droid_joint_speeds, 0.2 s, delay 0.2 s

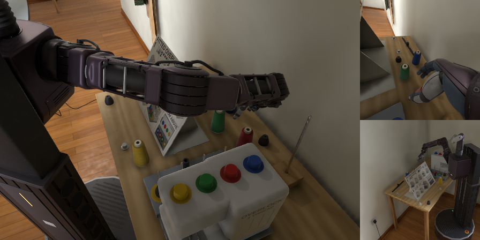R joints 60 112 -88 78 146 -57 -39, 250 -561 206, -9 42 -90, 98 -13 -16, 48, tips 13 9 105, 20 69 105, 5 69 106, -8 34 56, -18 33 50. Torso joints 635. Base. Camera -359 -572 769, 66 23 -72, 30 -95 -2

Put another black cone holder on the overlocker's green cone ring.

[-0.16, -0.06, 0.06, -0.05, -0.05, 0.43, 0.61, 0.41, 0.000, 0.000, 0.000, 0.000, 0.000, 0.000, 0.000, 0.000, 0.000, 0.000, 0.000, 0.000, 0.000, 0.000, 0.000, 0.000, 0.000, 0.000, 0.00]
